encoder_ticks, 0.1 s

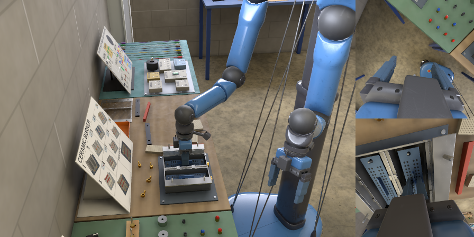R joints -25 16 75 0 -91 44, 490 -22 874, 0 0 -100, -32 -95 -1, 14. L joints 37 -7 134 0 -110 -27, 349 416 1050, 23 18 -96, 18 -97 -14, 94. Torso joints 804. Base. Camera 932 1017 1841, -31 -77 -56, -92 39 -2
1761,2226,2905,2049,1016,2544,14,2465,1969,3569,2046,801,1737,94,804,0,0,2048

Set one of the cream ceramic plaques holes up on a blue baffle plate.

1762,2220,2965,2049,964,2534,54,2465,1968,3570,2046,801,1737,94,804,0,0,2048
